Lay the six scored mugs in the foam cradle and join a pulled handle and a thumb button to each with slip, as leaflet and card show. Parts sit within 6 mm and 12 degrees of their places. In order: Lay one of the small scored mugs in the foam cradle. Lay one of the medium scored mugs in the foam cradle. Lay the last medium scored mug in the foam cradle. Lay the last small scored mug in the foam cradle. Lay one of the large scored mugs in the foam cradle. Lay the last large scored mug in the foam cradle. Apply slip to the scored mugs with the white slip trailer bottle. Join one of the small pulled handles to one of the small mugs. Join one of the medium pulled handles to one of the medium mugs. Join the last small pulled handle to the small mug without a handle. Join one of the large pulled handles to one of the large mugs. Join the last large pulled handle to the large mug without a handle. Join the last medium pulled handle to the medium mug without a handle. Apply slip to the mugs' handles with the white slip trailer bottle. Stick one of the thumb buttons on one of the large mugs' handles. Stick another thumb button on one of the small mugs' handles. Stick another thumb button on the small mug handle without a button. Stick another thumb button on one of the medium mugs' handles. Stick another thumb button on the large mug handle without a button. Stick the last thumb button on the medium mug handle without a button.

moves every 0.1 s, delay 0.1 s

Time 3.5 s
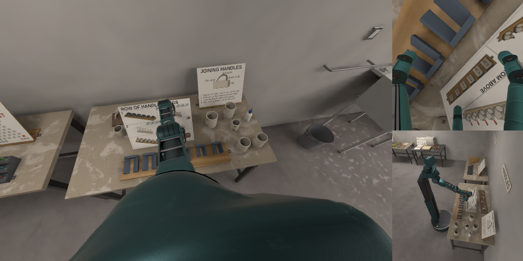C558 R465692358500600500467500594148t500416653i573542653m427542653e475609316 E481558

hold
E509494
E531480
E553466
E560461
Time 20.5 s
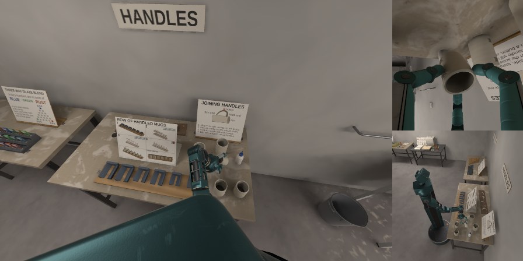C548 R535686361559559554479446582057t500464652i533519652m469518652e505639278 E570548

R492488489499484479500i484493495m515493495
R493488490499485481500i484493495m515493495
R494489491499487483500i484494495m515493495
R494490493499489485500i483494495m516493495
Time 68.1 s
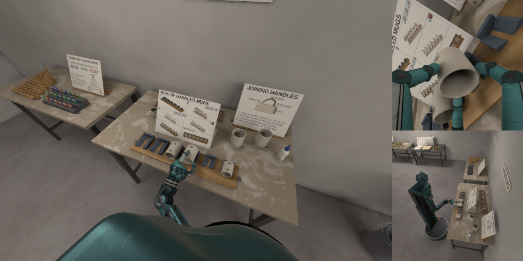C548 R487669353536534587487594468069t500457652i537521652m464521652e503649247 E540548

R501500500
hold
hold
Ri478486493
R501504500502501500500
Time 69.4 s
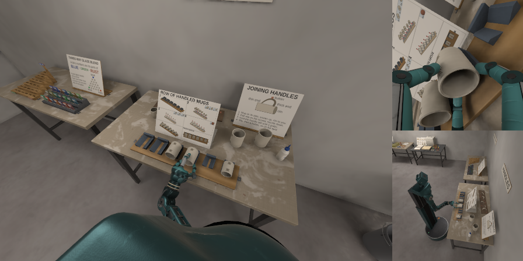C548 R487677354535530589485595473069t500457652i537521652m464521652e501649251 E540548

Ri478486493
Ri478486493
Ri478486493
Ri478486493
Rt500509498i489493497m511494497
Rt500499500i499500500m501500500
Ri501500500m499500500
Rt500498500i501501500m499501500
Rt500498500i501501500m499501500
Rt500497500i502501500m498501500
Rt500494500i506504500m493504500
Rt500494500
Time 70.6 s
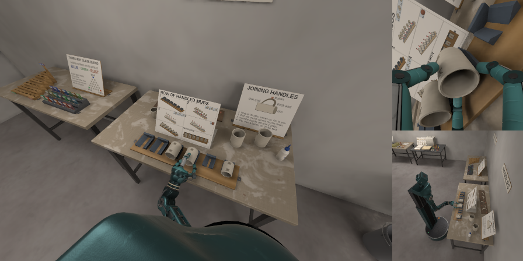C548 R487677354535530589485595474075t500454652i540523652m461523652e501649251 E540548

Rm495503500
hold
hold
hold
R500500498
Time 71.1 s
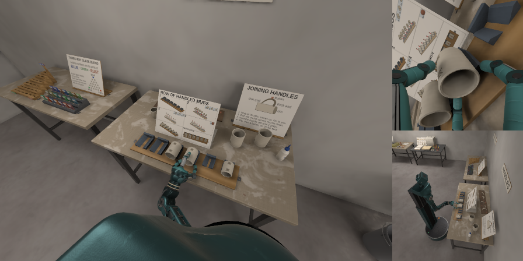C548 R487677354535530589485595474088t500448652i545526652m455526652e501649251 E540548

R498500495
R496499490
R494497485
R493494482
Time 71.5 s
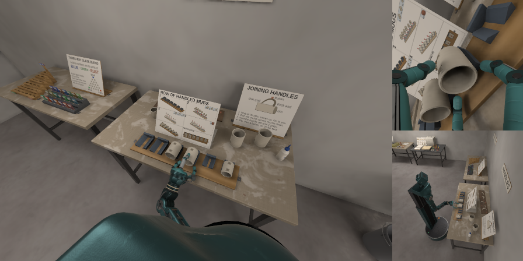C548 R486677351535530589485595474088t500448652i545526652m455526652e502649249 E540548

R493490482
R494489485
R496491491
R498495495
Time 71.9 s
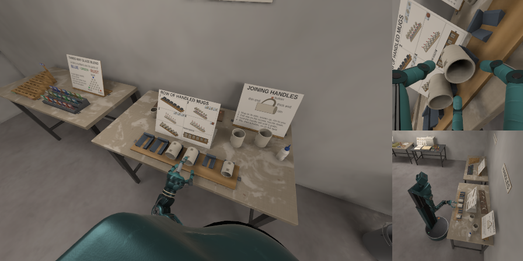C548 R483673344535530589485595473088t500448652i545526652m455526652e505650245 E540548

R499498498
hold
hold
R499491500499501500500
R499482501498502500500
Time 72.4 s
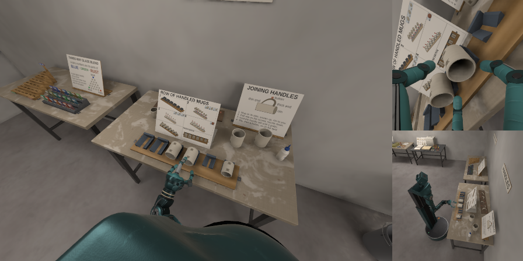C548 R483672343535530589485595473088t500448652i545526652m455526652e505650245 E540548

R501477510495505500500
R504475521492508500500
R507475534489509501500
R509477544486510502500
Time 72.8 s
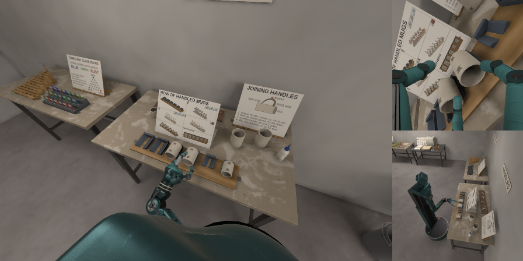C548 R484663348542537583483593467088t500448652i545526652m455526652e502649248 E540548

R509481546485508503500
R509485544486506504500
R510488539488504505500
R509489533489503504500
